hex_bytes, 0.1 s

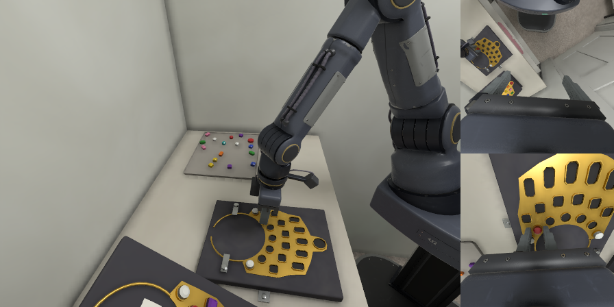R 67 479 405, -10 100 2, -16 0 -99, 24. L 360 52 108, 0 100 0, 64 0 -77, 110. Base. Camera 518, -3 57 82, 100 5 0

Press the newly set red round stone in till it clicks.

7E27B47AC80480281DC75800800800800800800000800800800
